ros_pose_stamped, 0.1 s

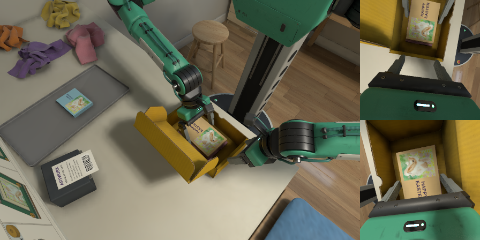R 483 69 35, 0 41 -91, 100 -2 0, 108. L 478 225 98, 1 -42 -91, -100 1 -2, 80. Base. Camera 842 288 710, -42 -37 -83, -71 70 5
right_pose: {position: {x: 0.4833, y: 0.0693, z: 0.0349}, orientation: {x: -0.697, y: -0.685, z: -0.149, w: 0.149}}
right_gripper: {position: 0.1082}
left_pose: {position: {x: 0.4781, y: 0.2251, z: 0.0980}, orientation: {x: 0.685, y: -0.696, z: 0.158, w: 0.146}}
left_gripper: {position: 0.0796}
base: {forward: 0.0000, left: 0.0000, turn_left: 0.000}

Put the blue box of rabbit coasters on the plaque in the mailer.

right_pose: {position: {x: 0.4832, y: 0.0750, z: 0.0802}, orientation: {x: -0.709, y: -0.699, z: -0.066, w: 0.064}}
left_pose: {position: {x: 0.4781, y: 0.2248, z: 0.0982}, orientation: {x: 0.685, y: -0.696, z: 0.158, w: 0.146}}
base: {forward: 0.0000, left: -0.0001, turn_left: 0.000}
